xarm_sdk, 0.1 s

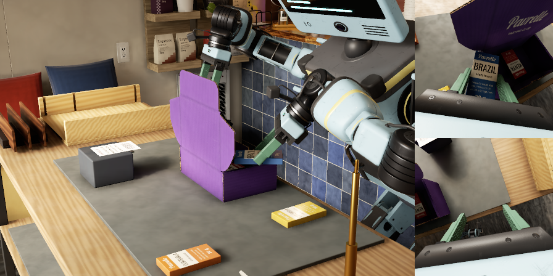R 422 -349 187, 31 0 -95, 0 -100 0, 82. L 459 96 126, 59 -31 -74, -46 -89 1, 56. Base. Camera 1011 1238 580, -33 -89 -31, -93 35 -2
right.set_servo_cartesian([421.5, -349.0, 187.3, 179.8, -17.9, -0.2])
right.set_gripper_position(635)
left.set_servo_cartesian([459.2, 96.3, 126.2, 179.6, -41.9, -26.9])
left.set_gripper_position(433)
base.move(0.0, 0.0, 0.0)

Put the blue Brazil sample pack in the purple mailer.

right.set_servo_cartesian([421.1, -349.3, 187.2, 179.9, -17.9, -0.2])
left.set_servo_cartesian([469.2, 37.8, 125.5, 179.7, -41.9, -12.9])
left.set_gripper_position(360)
base.move(0.0, -0.1, 0.0)
